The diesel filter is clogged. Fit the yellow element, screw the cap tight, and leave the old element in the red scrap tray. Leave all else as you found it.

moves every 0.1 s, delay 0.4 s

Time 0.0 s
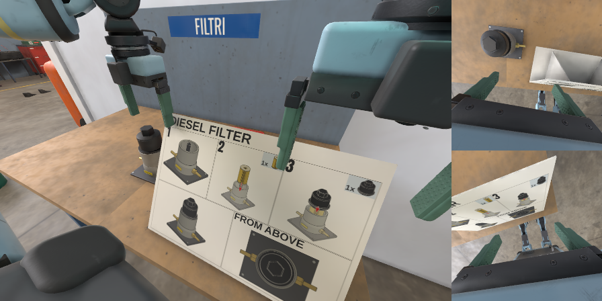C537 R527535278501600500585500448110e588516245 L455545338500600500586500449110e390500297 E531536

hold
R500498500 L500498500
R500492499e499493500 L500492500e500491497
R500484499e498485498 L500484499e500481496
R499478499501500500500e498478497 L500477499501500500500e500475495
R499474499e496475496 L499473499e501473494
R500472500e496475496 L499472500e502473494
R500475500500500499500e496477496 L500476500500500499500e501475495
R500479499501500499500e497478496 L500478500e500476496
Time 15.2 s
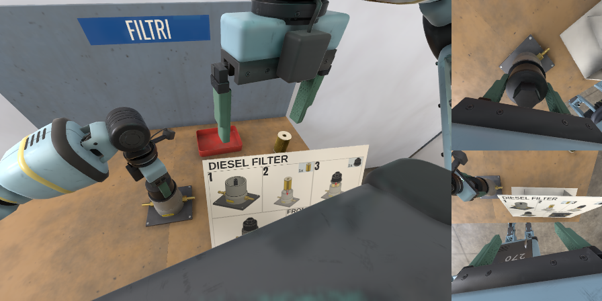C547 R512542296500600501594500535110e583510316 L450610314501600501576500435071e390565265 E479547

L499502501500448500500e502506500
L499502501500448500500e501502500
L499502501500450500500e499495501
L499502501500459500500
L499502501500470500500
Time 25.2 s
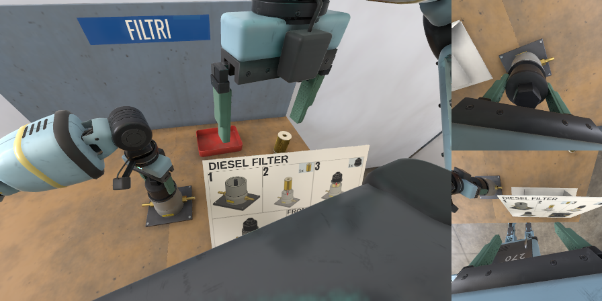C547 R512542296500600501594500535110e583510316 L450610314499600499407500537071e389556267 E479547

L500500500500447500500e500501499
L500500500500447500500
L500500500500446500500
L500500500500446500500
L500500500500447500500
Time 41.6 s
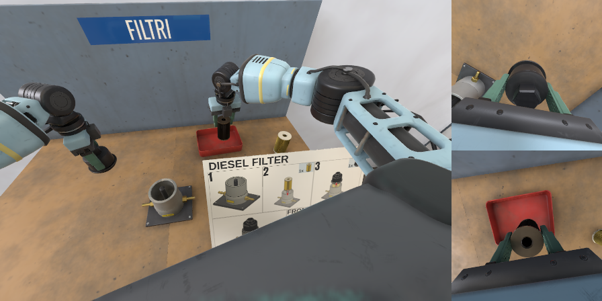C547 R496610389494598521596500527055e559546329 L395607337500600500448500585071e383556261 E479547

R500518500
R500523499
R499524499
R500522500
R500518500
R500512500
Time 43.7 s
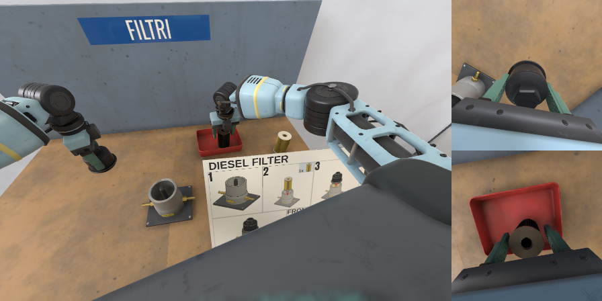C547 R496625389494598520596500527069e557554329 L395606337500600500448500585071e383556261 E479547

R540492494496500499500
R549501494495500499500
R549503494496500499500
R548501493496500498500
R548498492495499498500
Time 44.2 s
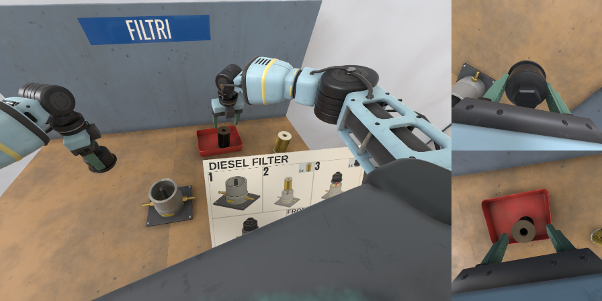C547 R501611388495598520596500527086e563546329 L395607337500600500448500585071e383556261 E479547

R548495493495500499500
R549492493496500499500
R548491493496500499500
R547491493496500499500
R543494493496500499500e523496489
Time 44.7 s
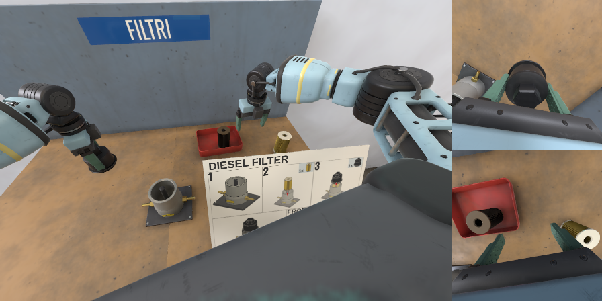C547 R527611384497599511596500527095e584545325 L395607337500600500448500585071e383556261 E479547

R537499494496500499500e518497490
R525507496497500499500
R514510498498500499500
R506509499
hold
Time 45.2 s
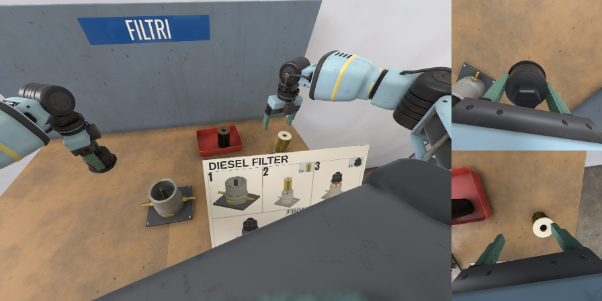C547 R550607381498600505596500527095e601543318 L395607337500600500448500585071e382556261 E479547

hold
hold
R503510501
R505519501
R504524501
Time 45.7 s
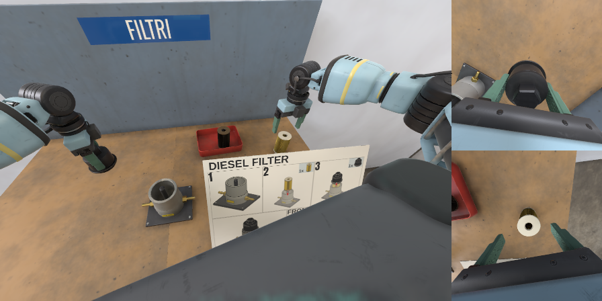C547 R560610379500600501596500527095e604544316 L395607337500600500448500585071e383556261 E479547

R501524501500500500480
R500522500
R500519500
R500513500
R500508499
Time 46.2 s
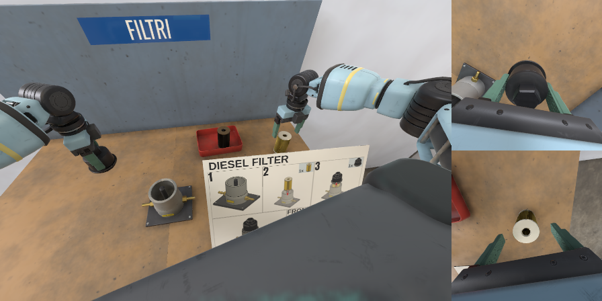C547 R562618379500600500596500527095e604547316 L395607337500600500448500585071e383556261 E479547

hold
hold
R500500500500500500460
R500500500500500500460
R500500500500500500460
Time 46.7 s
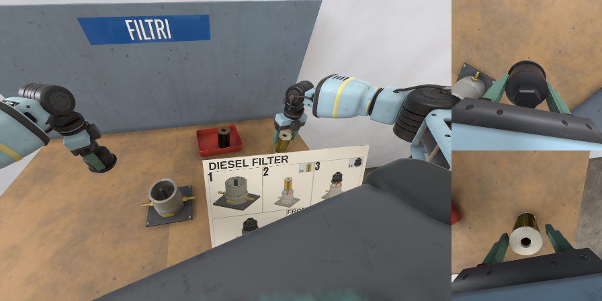C547 R562626379500600500596500527075e603551317 L395607337500600500448500585071e383556261 E479547

R499500500500500500460
R500500500500500500490
R500500500500500500490
R500500500500500500490
hold
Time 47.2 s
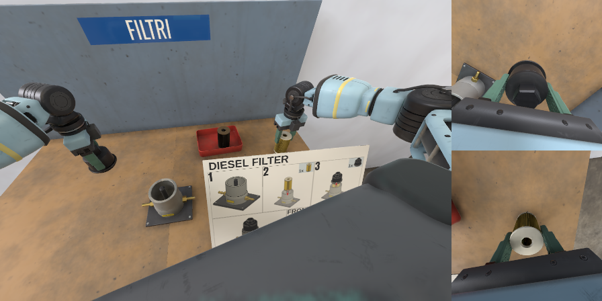C547 R562626379500600500596500527056e603551317 L395607337500600500448500585071e383556261 E479547

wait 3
R500490500
R499480500
R495470497
R488466492
R474471485e499485500
R462480478
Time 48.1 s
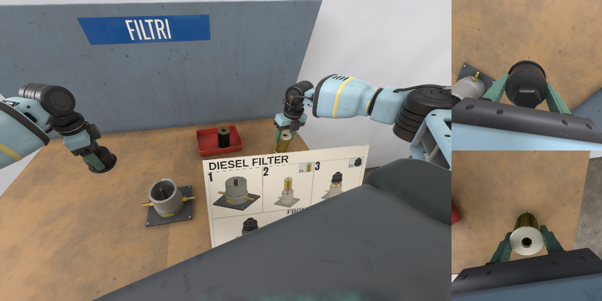C547 R561625379500600500596500527056e603550316 L395607337500600500448500585071e383556261 E479547

R456486475
R455488474
R455489474
R455490473e481492509
R455491473e478491510
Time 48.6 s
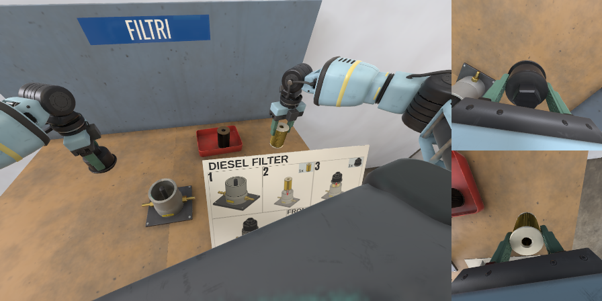C547 R553611375500600501596500527056e603544316 L395607337500600500448500585071e382556261 E479547

R455491473e475492510
R454491473
R454489474
R455491473
R455490473
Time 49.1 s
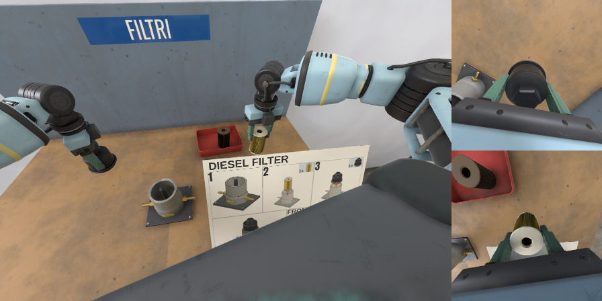C547 R529605360500600501596500527056e593540321 L395606337500600500448500585071e382556261 E479547

R455489473e464490506
R456489473
R456488473
R456488473
R456489473
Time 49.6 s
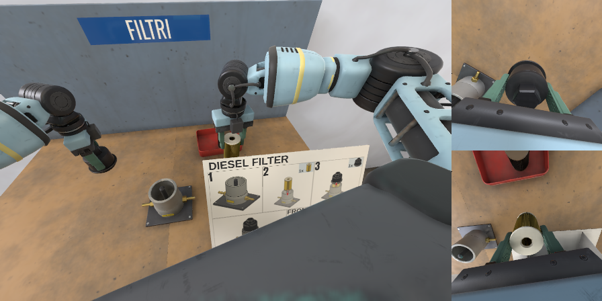C547 R501599344500600501596500527056e576537327 L395607337500600500448500585071e383556261 E479547

R455489473
R455490473e456491492
R456492473
R460495475
R465499479
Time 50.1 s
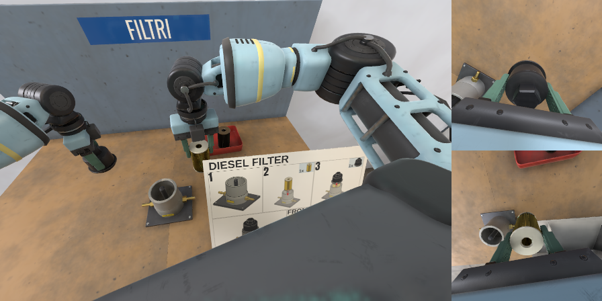C547 R477593330500600501596499527056e554532327 L395606337500600500448500585071e383556261 E479547

R475504485
R485508490
R494507496
hold
R500500500
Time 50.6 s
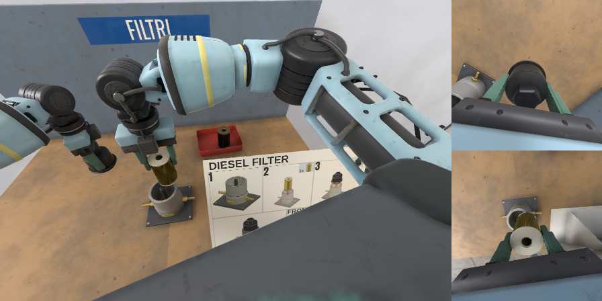C547 R456589317501600501596499527056e531530322 L395607337500600500448500585071e383556261 E479547

hold
R500501500
R499508500
R499516500
R499521500
R500523500
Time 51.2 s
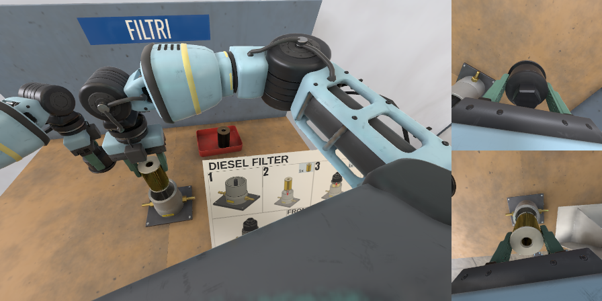C547 R450592314500600501596500527056e527532321 L395606337500600500448500585071e383556261 E479547

R500524500
R500524500
R500522500
R500519500
R500516500
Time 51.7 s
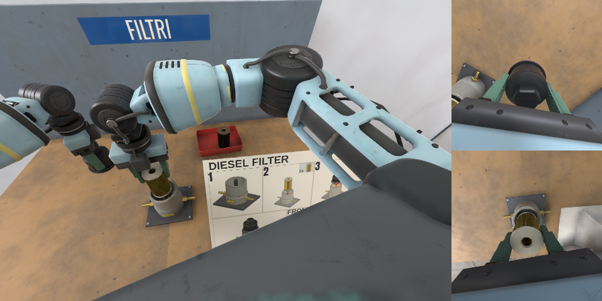C547 R450601314500600501596500527056e526536322 L395607337500600500448500585071e383556261 E479547

R500512500
R500508500
R499504500
R499502500
hold
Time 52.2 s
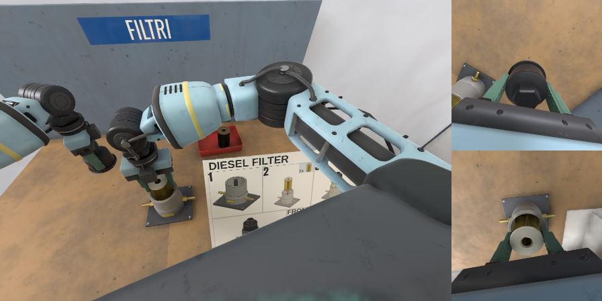C547 R450612314500600501596500527056e525543322 L395606337500600500448500585071e383556261 E479547

hold
R500503500500500500513
hold
hold
hold
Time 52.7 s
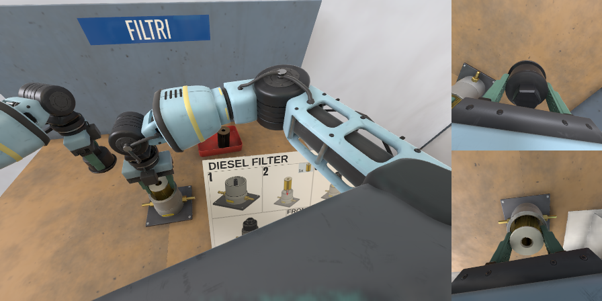C547 R449614314500600501596500527056e525544322 L395607337500600500448500585071e382556261 E479547

R500497500
R500489500
R500478500 L501499500
R503468502500499500500e505480500 L505493498500501500500
R508465507500498500531e511478502 L512487495500503500500
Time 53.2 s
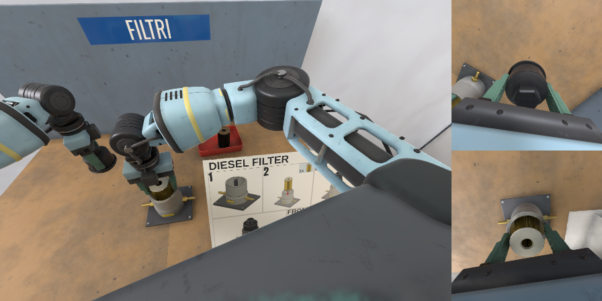C547 R450615314500600501596500527069e525544322 L395606337500600500448500585071e383556261 E479547

R520474519500498500500e522485507 L519480491500505500500
R531488531499498500500e532494511 L526478489499506500500
R536496537499498500500 L533476487499507500500
R538500537500498500500 L538479485500508500500
R538502537500498500500 L541486482500508500500
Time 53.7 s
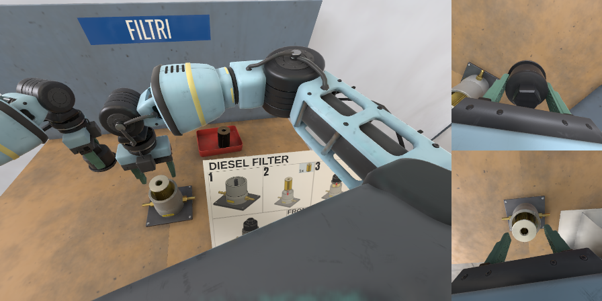C547 R452600316500600501596500529077e528536322 L399603335500600500450500587071e382555260 E479547

R537502536500497500500 L542492481499508500500
R537502537 L543496481499508500500
R536501537500498499500 L544496482500508500500e508498507
R533501533500498499500 L544495483500508499500e510497509
R528501528501498500500 L543495484500508499500e511491511
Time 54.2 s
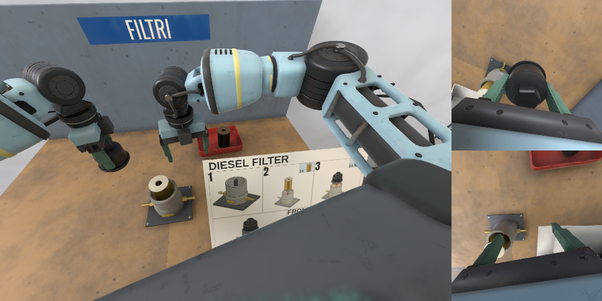C547 R472599335499600500595501533100e547536327 L418592327499600500463499593071e381552260 E479547

R522502522 L539500485499507500500e511489511
R516500516500499500500 L533504487499506500500e511494509
R508499509 L521509492500505499500
L510513496500503499500
L503509498
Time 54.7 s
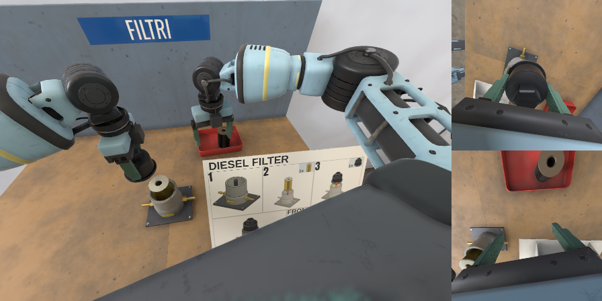C547 R490600353500600501593500536100e562537328 L441590317499600500477499597071e386550264 E479547

L501503499500501500500
hold
hold
L500508500
L500517500
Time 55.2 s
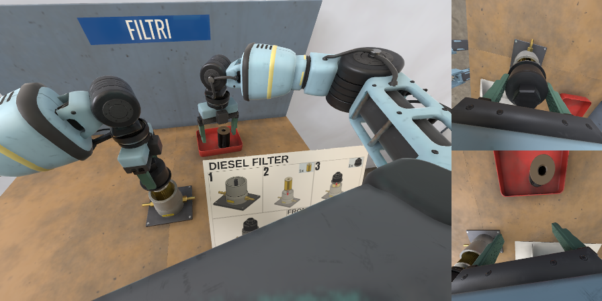C547 R493600356500600500593500537100e565538328 L450595314500600500483500599071e390551267 E479547

L500522500
L500522501
L500521500
L500517500
L500512500
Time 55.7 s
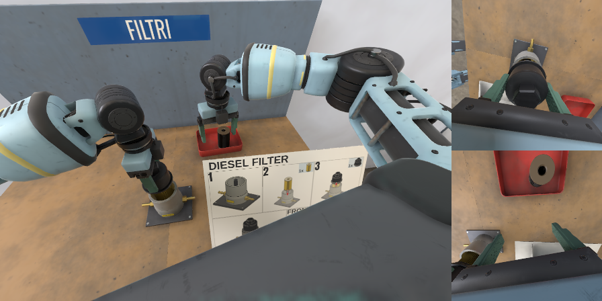C547 R493600356500600500593500537100e565538328 L450599314499600500484500599071e389553267 E479547

L500507500500503500500
L500503500500517500500
L500501501500533500500e499495500
L500501501500545500500
L500501500500552500500
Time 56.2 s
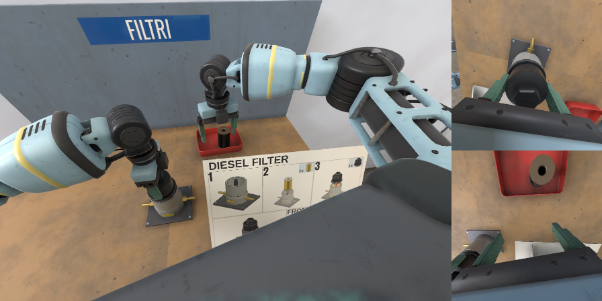C547 R493600356500600500593500537100e565538328 L450610314499600500485500599071e390558266 E479547

L500501500500554500500
L500501500500555500500e499496500
L500501500500555499500
L500501500500555499500
L500501500500554499500e499496500
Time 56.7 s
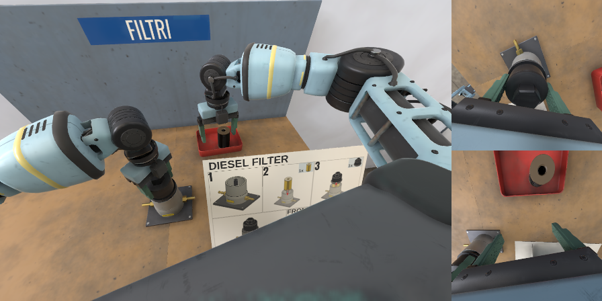C547 R493600356500600500593500537100e565538328 L450610314499600501555500583071e389557266 E479547

R500500500 L500501500500554499500
L500501500500555499500
L500501500500555499500
L500501500500555499500e500497500
L500501500499555499500
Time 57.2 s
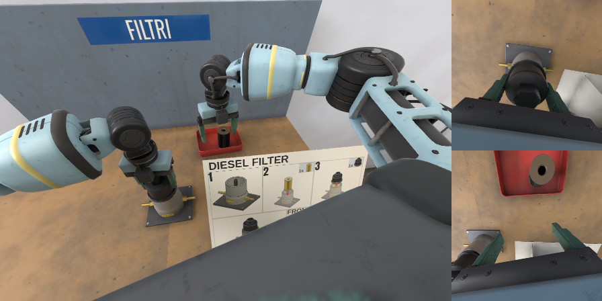C547 R493600356500600500593500537100e565538328 L450610314500600501600500506071e389555266 E479547

L500501500499554500500
L500501500499554500500
L500501500499555500500e501497501
L500501500499555500500
L500501500499555500500
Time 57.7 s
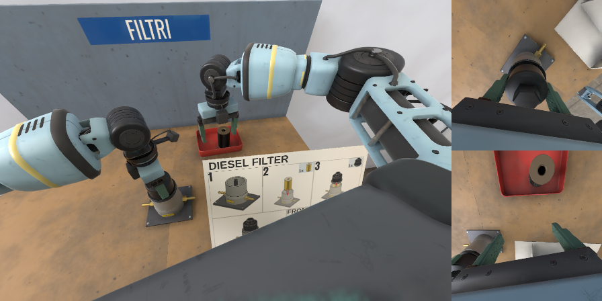C547 R493599356500600501593500537100e565538328 L450610314500600501555500417071e389554266 E479547

L500501500499555500500
L500501500499554500500e501497501
L500501500499554500500
L500501500499555500500
L500501500499555500500e501498501
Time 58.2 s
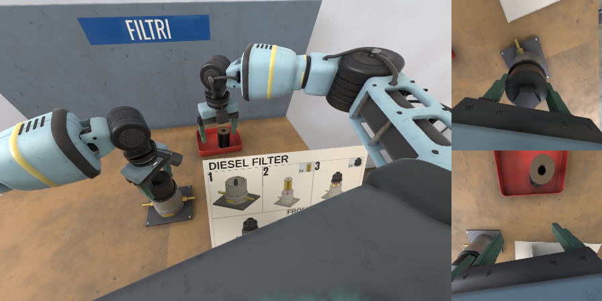C547 R493600356500600500593500537100e565538328 L450610314501600500448500415071e389553266 E479547

L500501500500555500500
L500501500500553500500
L500501500500543500500
L500501500500531500500e501497501
L500501500500517500500
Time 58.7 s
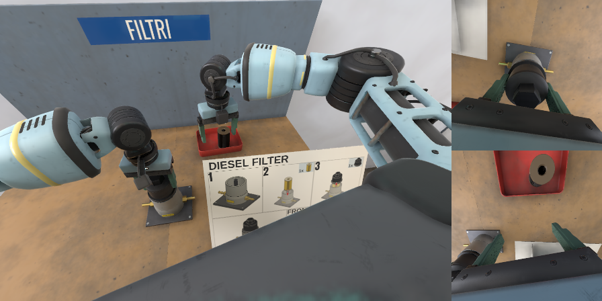C547 R493600356500600500593500537100e565538328 L450610314500600499400500501071e389552267 E479547

hold
hold
L500501500500483500512
L500501500500465500500
L500501500500454501500
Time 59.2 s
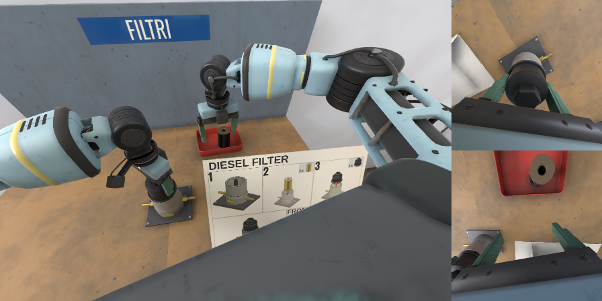C547 R493600356500600500593500537100e565538328 L450610314500600500418500557071e389551267 E479547

L500500500500449501500e500500500
L500500501500447500500
L500499501500447500500
L500500500500447500500e500500500
L500500500500447500500
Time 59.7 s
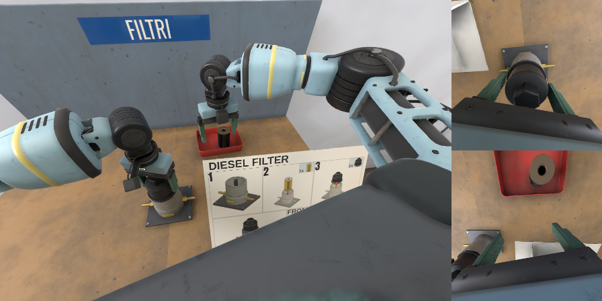C547 R493600356500600500593500537100e565538328 L450610314499600499400500507083e389552267 E479547

L500500500500447500500
L500500500500446501500
L500500500500446501500e500500500
L501500500500447500500
L500500500500447500500
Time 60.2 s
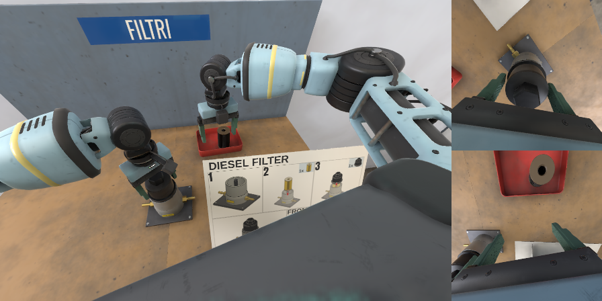C547 R493600356500600500593500537100e565538328 L450610314501600499441500420083e389553267 E479547

L500500500500447500500
L500500500500447500500e500500500
L500500500500446500500
L500500500500446500500
L500500500500447500500
